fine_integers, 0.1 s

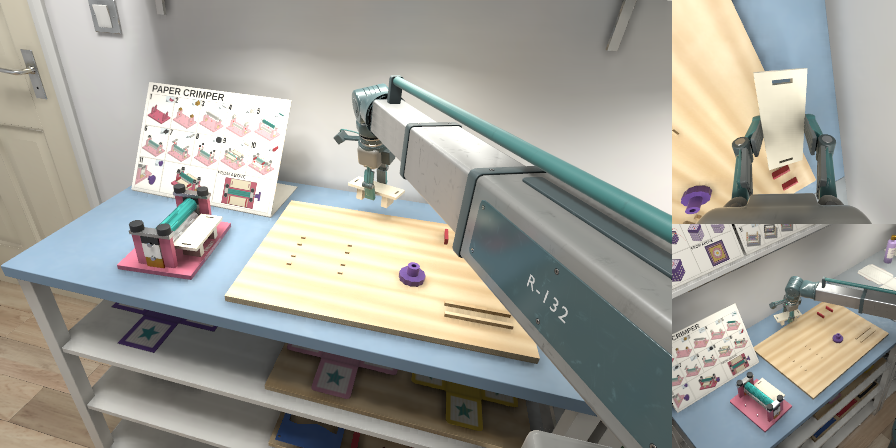R 364 -793 97, -10 -28 -96, -32 -90 30, 50. Base. Camera 279 109 529, 17 -84 -52, -97 -23 5
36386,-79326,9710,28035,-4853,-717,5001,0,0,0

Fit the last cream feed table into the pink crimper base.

41831,-76227,11910,27565,-6750,-1250,4025,8,-2,1
